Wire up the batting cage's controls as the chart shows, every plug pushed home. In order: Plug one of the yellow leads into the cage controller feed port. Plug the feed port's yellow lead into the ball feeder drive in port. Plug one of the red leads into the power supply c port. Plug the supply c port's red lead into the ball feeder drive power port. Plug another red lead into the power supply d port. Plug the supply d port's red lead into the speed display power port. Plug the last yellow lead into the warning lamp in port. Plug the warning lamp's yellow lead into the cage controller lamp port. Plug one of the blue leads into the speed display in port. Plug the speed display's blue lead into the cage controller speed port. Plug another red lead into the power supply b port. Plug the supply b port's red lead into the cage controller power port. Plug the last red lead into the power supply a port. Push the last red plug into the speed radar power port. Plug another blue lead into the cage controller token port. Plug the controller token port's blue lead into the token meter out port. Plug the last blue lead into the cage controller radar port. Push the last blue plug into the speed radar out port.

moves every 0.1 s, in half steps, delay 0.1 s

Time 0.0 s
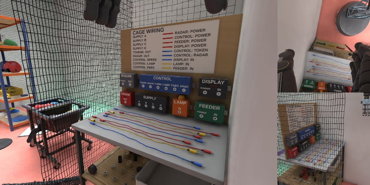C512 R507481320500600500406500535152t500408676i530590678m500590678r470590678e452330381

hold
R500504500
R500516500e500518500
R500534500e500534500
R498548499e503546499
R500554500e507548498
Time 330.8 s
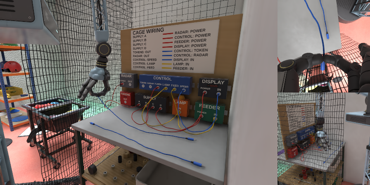C512 R437554471481598500423486438000t500487658i530598675m500508660r470595676e443371450

R449408455494526505500
R449406455494526505500i500498500
R447406456495524503500
R449406455497524503500
R451408455497524503500
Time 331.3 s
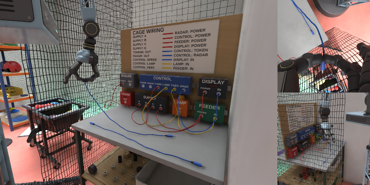C512 R423529460478598502411481458000t500487658i530594676m500508660r470594676e428349433

R460412460497526501500
R493434481496524501500
R536464507496524499500
R569508532496524499500
R586540548498524499500
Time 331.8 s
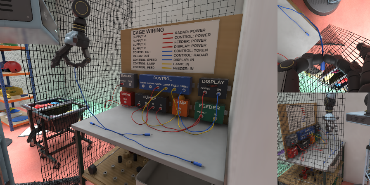C512 R419510453479598505404480479000t500487658i530594676m500508660r470595676e417334414

R588556553499524497500t500511494i500500501m500482489e551552571
R588556553499524496500t500510494m500484490
R587554550500524494500t500511493m500482488
R587554550500524494500t500512493m500480487
R587556550500524494500
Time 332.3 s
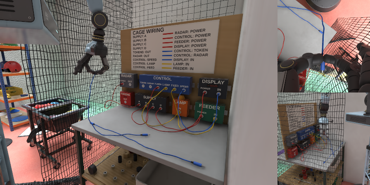C512 R441523466482598508402482501000t500487658i530595677m500508661r470595676e427346430

R587556550498524493500
R587554550499524491500
R585554550499524489500
R587554550499524489500
R586554552497524491500
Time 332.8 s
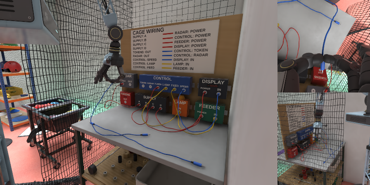C512 R465539480491599508404489524000t500487658i530594677m500508661r470595676e433366449

R586552554497524491500
R584550558497522491500e499580550
R583540564497522491500e492580546
R578528571497522491500e482582545
R565516573499514491500e485570535
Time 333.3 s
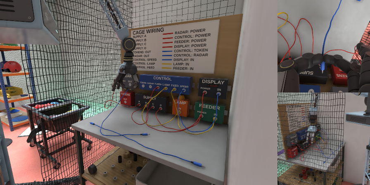C512 R488551496499600505410497544000t500487658i530594677m500508661r470595676e431388462

R554510567500506494500e496556526
R543504556e505542516
R532500546501502498500t500511493m500482488e509532511
R516498528t500510494m500484490r500499501e507516504
Rt500507496i500499500m500489493r500498501e502502501
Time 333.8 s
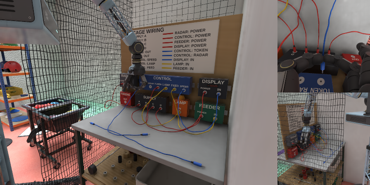C512 R499553511503600504413500549000t500487658i530594677m500508661r470595676e431398466

Rt500506496m500490494r500499501
hold
R500500500i500506497r500507497
Ri500512494r500512494
Ri500512494r500512494
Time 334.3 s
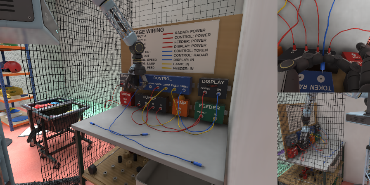C512 R499553511503600504413500549000t500487658i530594676m500508661r470595676e431398466

Ri500511494r500511493
Ri500511493r500511493
Ri500511493r500511493
Ri500511492r500511492
Ri500510492r500508493
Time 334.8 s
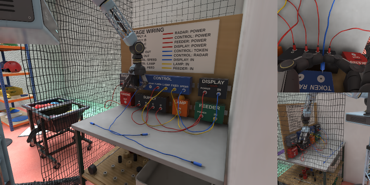C512 R499553511503600504413500549000t500487658i530615665m500508661r470616664e431398466

Ri500510492r500506495
hold
hold
R510494509502498501500
R519490519502496501500
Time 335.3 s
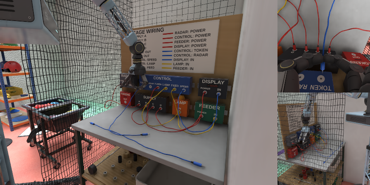C512 R499553511503600504413500549000t500487658i530626656m500508661r470624658e432398466

R519494519
R512502510500498500500
R506504508
R505502506
R503498503
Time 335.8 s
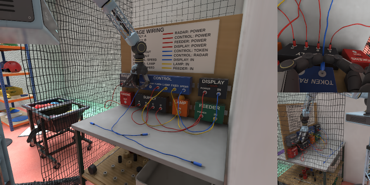C512 R503552515503600505412500547000t500487658i530626656m500508661r470624658e434400467

R501492504
R499488504
R499486504
R500486506
R502488507r500504496
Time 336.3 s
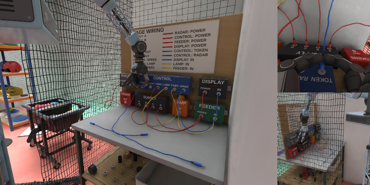C512 R502551515502600505412500547000t500487659i530626656m500508661r470624658e433400466

R505490510
R508494513
Rr500504496
hold
hold
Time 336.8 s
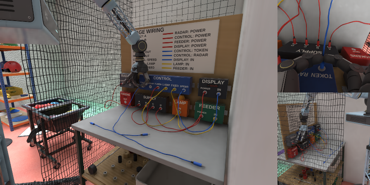C512 R503550517502600505412500547000t500486659i530626656m500508661r470625657e433400467

hold
hold
hold
R506496508
R508498513
